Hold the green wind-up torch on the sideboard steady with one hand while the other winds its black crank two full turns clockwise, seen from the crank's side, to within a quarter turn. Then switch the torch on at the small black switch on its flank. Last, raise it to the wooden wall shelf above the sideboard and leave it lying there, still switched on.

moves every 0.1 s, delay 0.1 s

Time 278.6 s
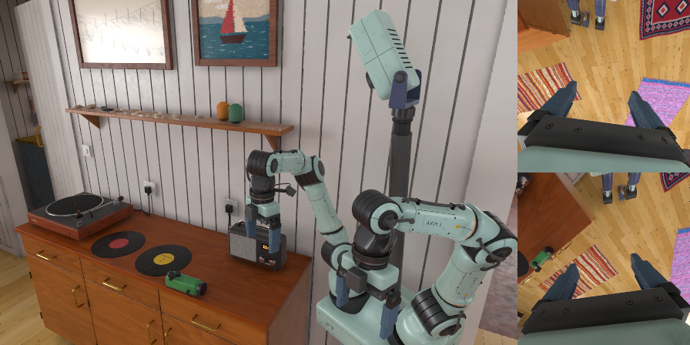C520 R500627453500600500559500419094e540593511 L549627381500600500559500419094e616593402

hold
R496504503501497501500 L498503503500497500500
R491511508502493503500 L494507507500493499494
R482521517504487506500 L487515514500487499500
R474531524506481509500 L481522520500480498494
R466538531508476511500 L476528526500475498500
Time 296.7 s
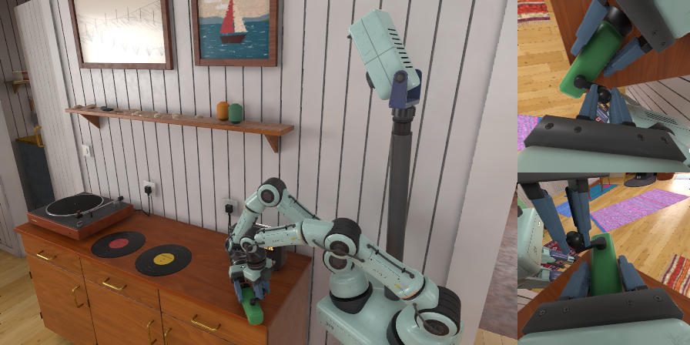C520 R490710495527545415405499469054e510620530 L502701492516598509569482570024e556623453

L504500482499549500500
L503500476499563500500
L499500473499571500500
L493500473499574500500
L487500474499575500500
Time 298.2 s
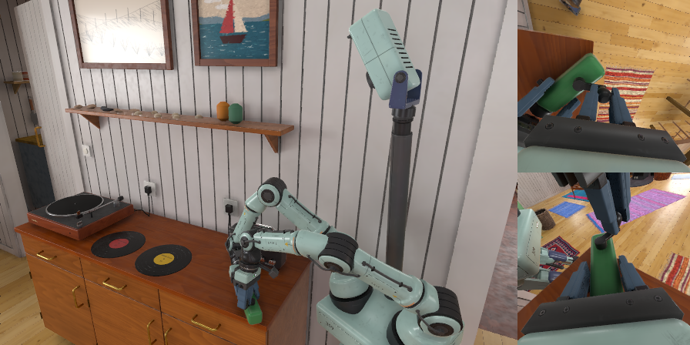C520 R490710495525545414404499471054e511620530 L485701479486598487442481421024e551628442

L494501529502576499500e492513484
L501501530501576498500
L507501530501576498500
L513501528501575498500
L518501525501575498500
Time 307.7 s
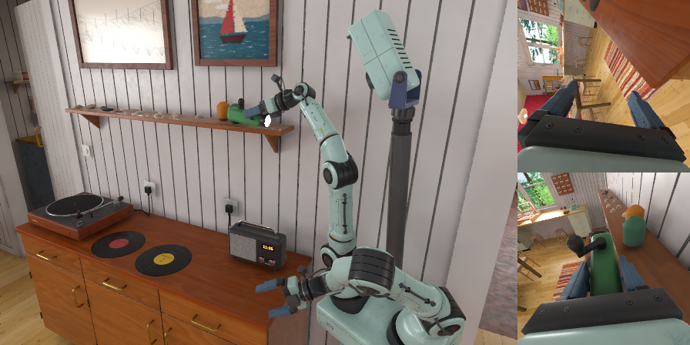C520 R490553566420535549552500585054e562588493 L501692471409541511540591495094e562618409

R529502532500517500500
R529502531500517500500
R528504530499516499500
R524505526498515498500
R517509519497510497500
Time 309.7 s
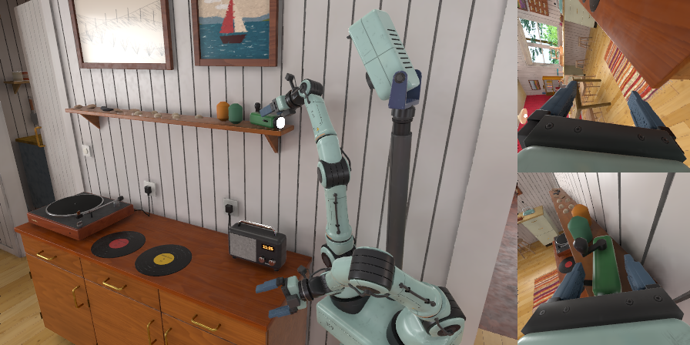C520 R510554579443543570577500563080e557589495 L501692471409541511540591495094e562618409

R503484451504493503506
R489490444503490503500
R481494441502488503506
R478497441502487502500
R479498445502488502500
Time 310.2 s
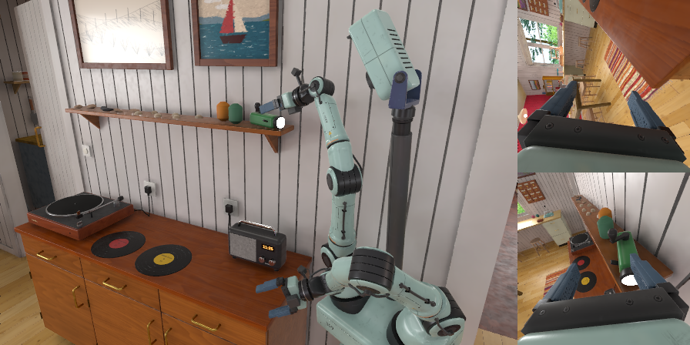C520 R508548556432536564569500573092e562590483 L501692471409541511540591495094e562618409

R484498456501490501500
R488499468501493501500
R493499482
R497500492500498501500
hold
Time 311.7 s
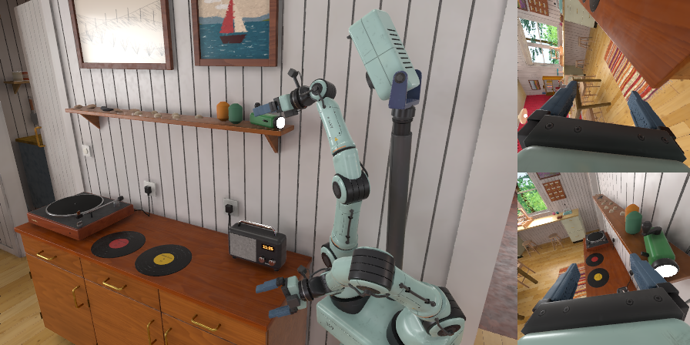C520 R502547540424533556559500580092e565593475 L501692471409541511540591495094e562618409

hold
hold
hold
hold
hold
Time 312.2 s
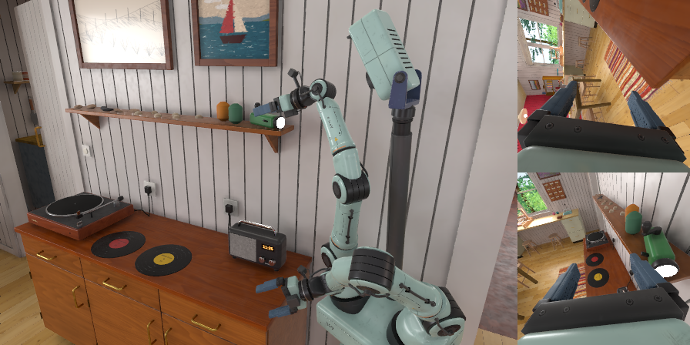C520 R502547540424533556559500580092e565593475 L501692471409541511540591495094e562618409

done
